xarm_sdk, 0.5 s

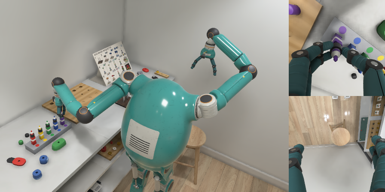R 361 -90 1233, 0 0 -100, 0 100 0, 126, tips 0 -75 146, 12 74 147, -12 74 147. L -225 592 898, 0 2 -100, -84 -55 -1, 14, tips 0 17 145, 12 -15 146, -12 -15 146. Base. Camera -1047 -434 1896, 74 39 -55, 52 -85 9
right.set_servo_cartesian([361.4, -89.7, 1232.9, 179.9, 0.0, 179.9])
right.set_gripper_position(850)
right.move_thumb(0.0, -74.9, 145.6)
right.move_index(11.5, 73.6, 146.7)
right.move_middle(-11.5, 73.6, 146.7)
left.set_servo_cartesian([-224.9, 592.3, 897.9, -179.6, 0.8, -56.6])
left.set_gripper_position(96)
left.move_thumb(0.0, 16.5, 144.9)
left.move_index(11.5, -14.6, 146.0)
left.move_middle(-11.5, -15.0, 146.0)
base.move(0.0, 0.0, 0.0)

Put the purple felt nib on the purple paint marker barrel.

right.set_servo_cartesian([361.3, -89.4, 1233.0, 179.9, 0.0, 179.9])
left.set_servo_cartesian([-225.0, 594.3, 895.7, -179.6, 0.9, -118.7])
left.set_gripper_position(0)
left.move_thumb(0.0, 5.2, 140.5)
left.move_index(11.5, -5.2, 142.5)
left.move_middle(-11.5, -7.1, 142.9)
base.move(0.1, 0.0, 0.0)
